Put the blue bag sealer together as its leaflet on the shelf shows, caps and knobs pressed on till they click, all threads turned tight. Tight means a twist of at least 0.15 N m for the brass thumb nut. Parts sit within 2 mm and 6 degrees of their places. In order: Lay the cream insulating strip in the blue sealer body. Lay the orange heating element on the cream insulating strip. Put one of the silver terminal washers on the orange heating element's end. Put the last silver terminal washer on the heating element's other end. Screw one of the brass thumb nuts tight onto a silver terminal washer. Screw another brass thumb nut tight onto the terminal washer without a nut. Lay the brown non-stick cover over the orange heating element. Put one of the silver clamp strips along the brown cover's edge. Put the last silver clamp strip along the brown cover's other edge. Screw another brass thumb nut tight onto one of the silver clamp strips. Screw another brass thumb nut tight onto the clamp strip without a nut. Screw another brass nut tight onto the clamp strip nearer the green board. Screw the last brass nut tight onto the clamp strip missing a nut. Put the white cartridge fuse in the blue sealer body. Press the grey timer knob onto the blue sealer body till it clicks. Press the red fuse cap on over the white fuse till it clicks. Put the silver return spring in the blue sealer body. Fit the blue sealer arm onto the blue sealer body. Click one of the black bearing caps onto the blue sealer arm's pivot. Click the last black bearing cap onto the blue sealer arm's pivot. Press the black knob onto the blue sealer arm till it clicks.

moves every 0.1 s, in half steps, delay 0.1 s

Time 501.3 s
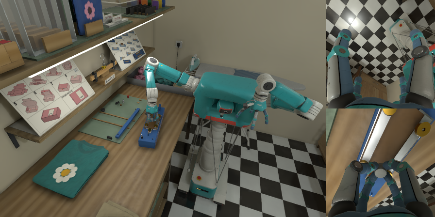C536 R490709509500600501590500456016t500485622i515500622m500515621r485500622e484640579 L622653446500600500405500532126t500573623i573500623m500427623r427500623e688632445

R546498441
R532498458498496499500
R522496473
R511496488
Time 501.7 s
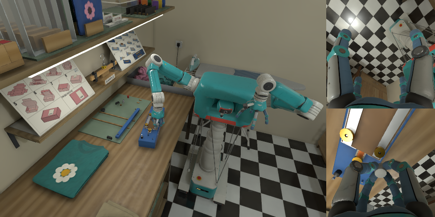C536 R501710495501600501591500459016t500485622i515500622m500515621r485500622e490627561 L622653446500600500405500532126t500573623i573500623m500427623r427500623e688632445

hold
hold
hold
hold
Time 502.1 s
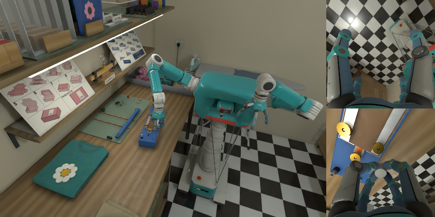C536 R501709494501600500591499459016t500485622i515500622m500515621r485500622e490626559 L622653446500600500405500532126t500573623i573500623m500427623r427500623e688632445

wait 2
R501496503
hold
R501498503
hold
B504500501
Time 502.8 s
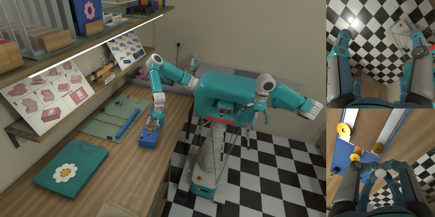C536 R501709494501600500591499459016t500485622i515500622m500515621r485500622e490626559 L622653446500600500405500532126t500573623i573500623m500427623r427500623e688632445

B516500502
R498498499 B532500504
B542500506
B543500508
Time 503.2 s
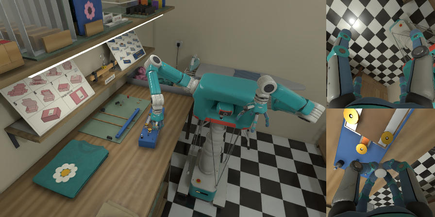C536 R498709485501600500591499459016t500485622i515500622m500515621r485500622e488627552 L619653437500600500405500532126t500573623i573500623m500427623r427500623e685632437

B536501508
R502494508500500500500 B523501505
hold
hold
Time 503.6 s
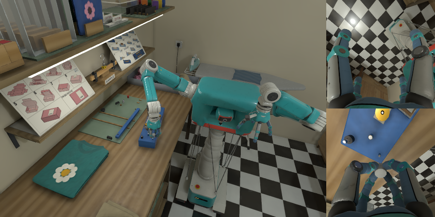C536 R495709470501600501592499461016t500485622i515500622m500515621r485500622e483627536 L617654424500600501405500530126t500573623i573500623m500427623r427500623e683632425

hold
hold
hold
R501498503
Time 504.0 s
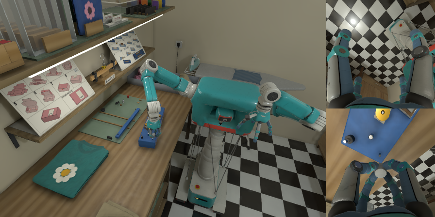C536 R495709470501600501592499461016t500485622i515500622m500515621r485500622e483627535 L617653424500600500405500530126t500573623i573500623m500427623r427500623e682632424

L500496504
hold
hold
hold
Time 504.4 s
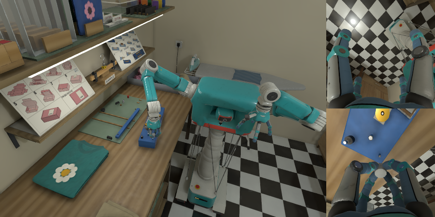C536 R495710470501600501592499460016t500485622i515500622m500515621r485500622e483627535 L616653424500600500405500531126t500573623i573500623m500427623r427500623e682632424

R496510511 B500500500
R489522519
R491526516
R496520507
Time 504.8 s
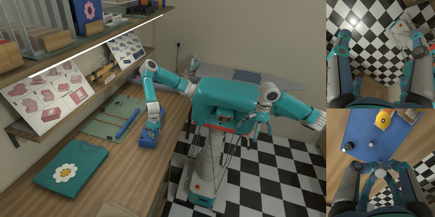C536 R493713473501600501592499460016t500485622i515500622m500515621r485500622e482628537 L616653424500600500405500531126t500573623i573500623m500427623r427500623e682632424

R501510503
hold
R502498501
hold
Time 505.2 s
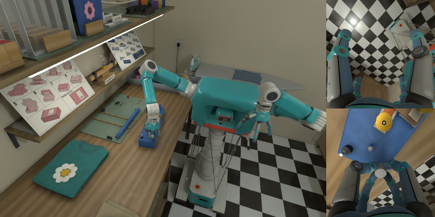C536 R493715473501600501592499460016t500485622i515500622m500515621r485500622e481628536 L616653424500600500405500531126t500573623i573500623m500427623r427500623e682632424

hold
hold
R500498500
hold
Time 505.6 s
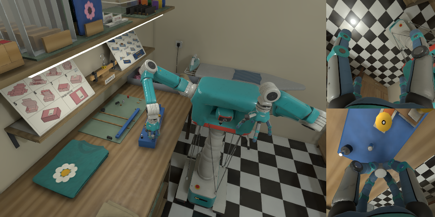C536 R493715473501600501592499460016t500485622i515500622m500515621r485500622e482628536 L616653424500600500405500531126t500573623i573500623m500427623r427500623e682632424

R500498500
hold
hold
hold
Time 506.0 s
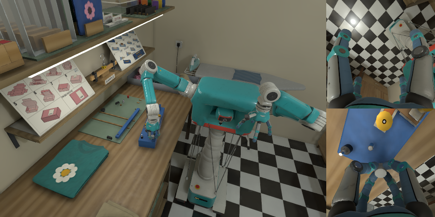C536 R493716473501600501592499460016t500485622i515500622m500515621r485500622e482628536 L616653424500600500405500531126t500573623i573500623m500427623r427500623e682632424

R500500500
R500506500499500502500
R500508500
R501508503
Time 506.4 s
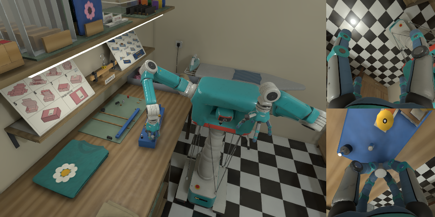C536 R493717472500600500592500460016t500485622i515500622m500515621r485500622e482628535 L616653424500600500405500531126t500573623i573500623m500427623r427500623e682632424

R501508503
R500496500
hold
R502492501
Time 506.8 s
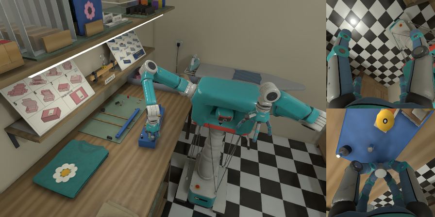C536 R493718472500600501592500460016t500485622i515500622m500515621r485500622e482628534 L616653424500600500405500531126t500573623i573500623m500427623r427500623e682632424

hold
Rm500468476
hold
hold
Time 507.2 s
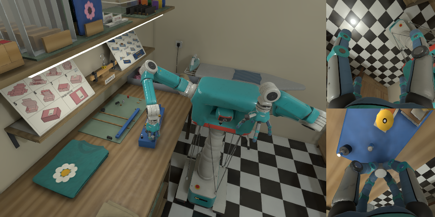C536 R493717472500600500592500460016t500485622i515500622m500515622r485500622e482628535 L616653424500600500405500531126t500573623i573500623m500427623r427500623e682632424

R499494502501500498500
R499496502
R499502502
R501506503
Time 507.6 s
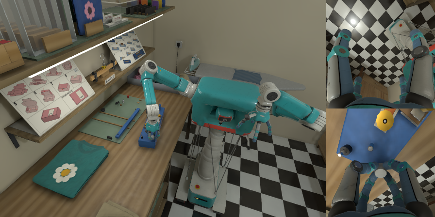C536 R493717472501600501592499460016t500485622i515500622m500515622r485500622e482628535 L616653424500600500405500531126t500573623i573500623m500427623r427500623e682632424

R502506501
R500506500
R499506502
R499506502
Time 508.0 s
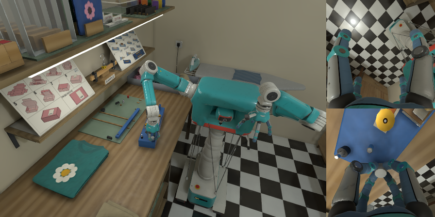C536 R493719473501600501592499460016t500486621i515500622m500515622r485500622e482628534 L616653424500600500405500531126t500573623i573500623m500427623r427500623e682632424

R500506500
R500498500
hold
hold
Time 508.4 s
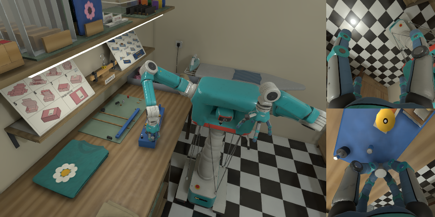C536 R493719473501600501592499460016t500486621i515500622m500515622r485500622e482628533 L616653424500600500405500531126t500573623i573500623m500427623r427500623e682632424

hold
hold
hold
R502502501
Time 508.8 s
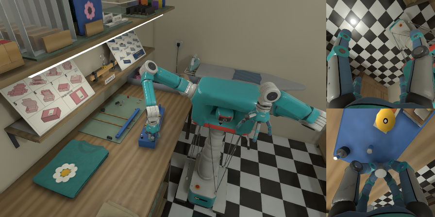C536 R493719473501600501592499460016t500486621i515500622m500515622r485500622e482628533 L616653424500600500405500531126t500573623i573500623m500427623r427500623e682632424

R502506501
R499512502
R499516502
R499520502
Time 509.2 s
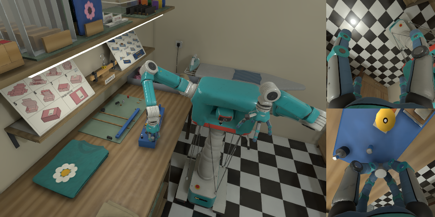C536 R493720473501600501592499460016t500486621i515500622m500515621r486500622e482628533 L617653425500600500405500531126t500573623i573500623m500427623r427500623e682632424

R500522500m500467475
R500524500
R499526502
hold
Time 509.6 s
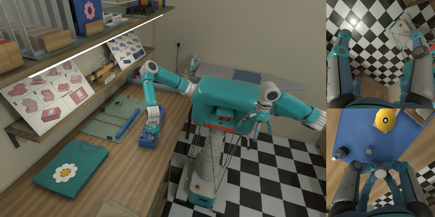C536 R493720472500600500592500461015t500485621i515500622m500514621r486500621e482628532 L617653425500600500405500531126t500573623i573500623m500427623r427500623e682632424

hold
R499520502
R499514502
R499506502
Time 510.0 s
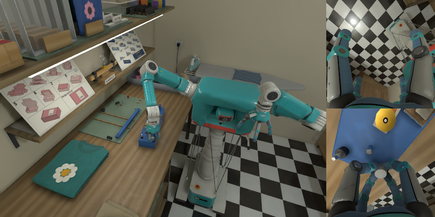C536 R493720472501600500592500461015t500485621i515500622m500514621r486500621e482628533 L617653425500600500405500531126t500573623i573500623m500427623r427500623e682632424

R499500502
R499496502
R499494502
hold
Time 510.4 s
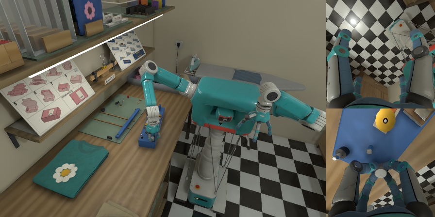C536 R493720473501600501592499460016t500486621i515500622m500515621r486500622e482628533 L616653424500600500405500531126t500573623i573500623m500427623r427500623e682632424

hold
R501498503
hold
hold
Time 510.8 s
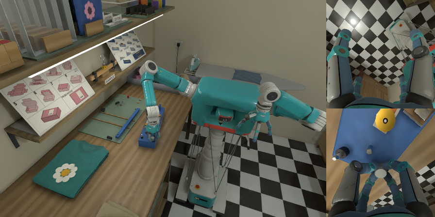C536 R493720473501600501592499460016t500486621i515500622m500515621r486500622e482628533 L616653424500600500405500531126t500573623i573500623m500427623r427500623e682632424

hold
Rt500514492i477500486m500478487r523500486
Rt500503499i495500498m500496498r504500498
Rt500499500i501500500m500501500r499500500
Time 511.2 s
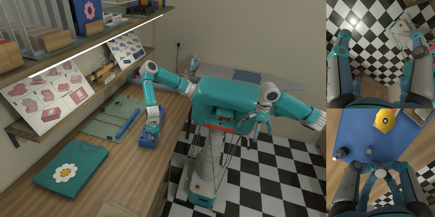C536 R493720473501600501592499460016t500485621i515500622m500515622r485500622e482628533 L616653424500600500405500531126t500573623i573500623m500427623r427500623e682632424

Rt500498500i502500500m500502500r498500500
Rt500497500i503500500m500503500r498500500
hold
Rr499500500
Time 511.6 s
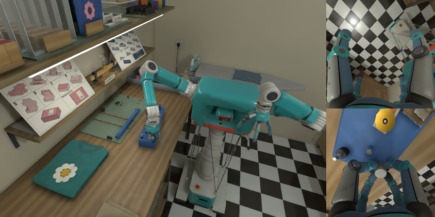C536 R493720473501600501592499460023t500482622i518500622m500518622r482500622e482628533 L616653424500600500405500531126t500573623i573500623m500427623r427500623e682632424

Rt500500499
R500496500
hold
Rt500499501i502500500m500501500r497500500
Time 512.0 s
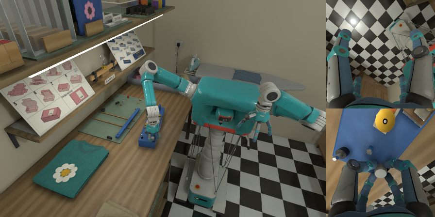C536 R493720473501600501592499460024t500482621i519500622m500519622r482500622e482628533 L616653424500600500405500531126t500573623i573500623m500427623r427500623e682632424

Rt500497501i503500500m500502500
Rt500497502m500503501r497500501
Rt500497501i502500501r498500501
hold
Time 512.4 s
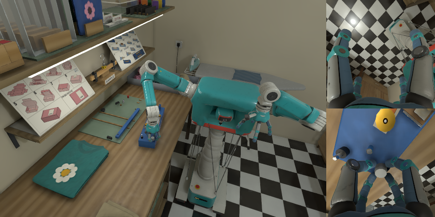C536 R493719473501600501592499460029t500479623i521500622m500521622r479500623e482628533 L616653424500600500405500531126t500573623i573500623m500427623r427500623e682632424

R502496501t500497500i503500500m500503500r497500500
R502488501i502500500
R499478502m500502500
R499472502
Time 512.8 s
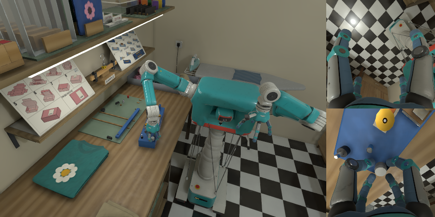C536 R493718472501600501592499460034t500476623i524500623m500524623r476500623e482628534 L616653424500600500405500531126t500573623i573500623m500427623r427500623e682632424

R497464505
R490452515
R475450532t500501499i498500499m500498499r503500499
R455470557t500513495i481500491m500481492r520500491
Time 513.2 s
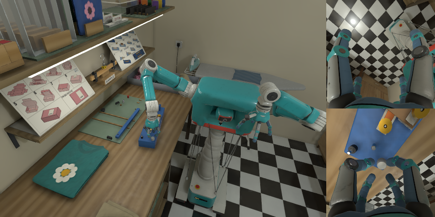C536 R491709475501600501592499460035t500476623i524500623m500524623r476500623e481628539 L617653424500600500405500531126t500573623i573500623m500427623r427500623e682632424

R441490575t500504500i497500500m500497500r503500500
R436498579t500512495i482500491m500482492r518500491
R436500579t500496503i507500504m500507504r493500504e482616591
R436500579e498604579
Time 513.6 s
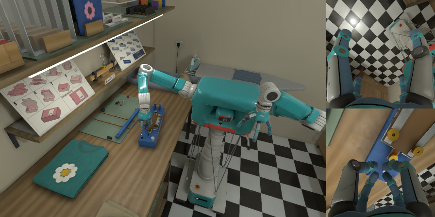C536 R479707490502600500592498461012t500486620i511500618m500511618r489500618e474645560 L616653424500600500405500531126t500573623i573500623m500427623r427500623e682632424

R434498582
R435498581m500505502
R435498581e523546554
R436496579e525518550 Le498502499
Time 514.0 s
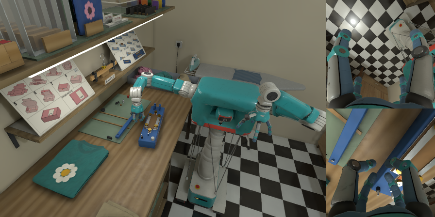C536 R464707507502600500592498461027t500480623i520500623m500520623r480500623e476666576 L616653424500600500405500531126t500573623i573500623m500427623r427500623e682632424

R436496579e521512544
R436498579e521518537
R438498580e519518531
R439498578501498503500
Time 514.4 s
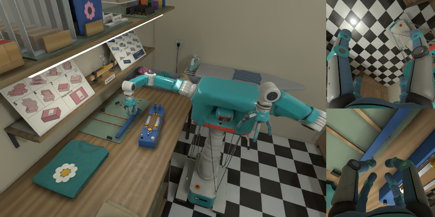C536 R450707524502600500592498461028t500479623i520500623m500521623r480500623e481671586 L616653424500600500405500531126t500573623i573500623m500427623r427500623e682632424

R441498573
R448498565502500501500
R458498552
R472498535
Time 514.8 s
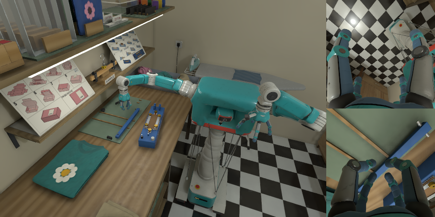C536 R438707539501600500592499462028t500479623i520500623m500521623r480500623e484673591 L616653424500600500405500531126t500573623i573500623m500427623r427500623e682632424

R484498521
hold
hold
R502498501
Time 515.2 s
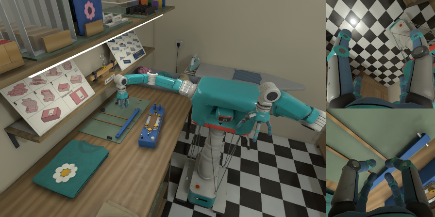C536 R434707543501600500592499462028t500479623i520500623m500521623r480500623e485673591 L616653424500600500405500531126t500573623i573500623m500427623r427500623e682632424

hold
B498500500
B491500499
B479500499
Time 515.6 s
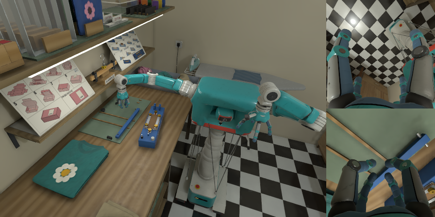C536 R435707543501600500592499462028t500479623i520500623m500521623r480500623e485673592 L617653425500600500405500531126t500573623i573500623m500427623r427500623e682632424

R502496505 B467500498
B456500498
B448500497
B442500496
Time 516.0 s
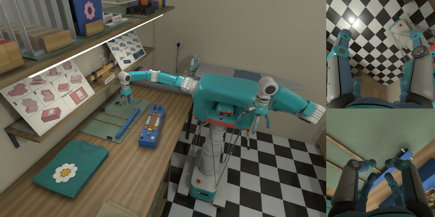C536 R440707559501600500592499462028t500479623i520500623m500521623r480500623e489673605 L622653441500600500405500531126t500573623i573500623m500427623r427500623e686632438

B439501495
B438501495
B439500497
B444500498
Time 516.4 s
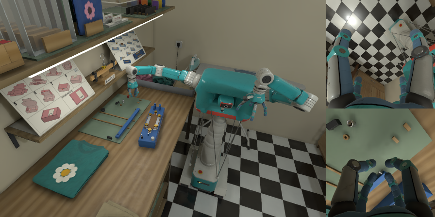C536 R448707587501600500592499461028t500479623i520500623m500521623r480500623e498673632 L629653466500600500405500532126t500573623i573500623m500427623r427500623e693632462

B452500497
B462500497
B474500498
B486500499
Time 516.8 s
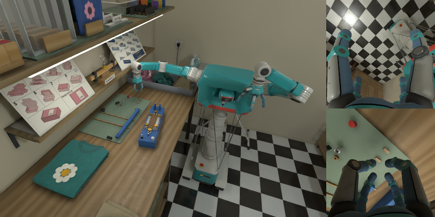C536 R454707606501600500592499460028t500479623i520500623m500521623r480500623e505673652 L635653485500600500405500532126t500573623i573500623m500427623r427500623e699632482

hold
hold
hold
hold
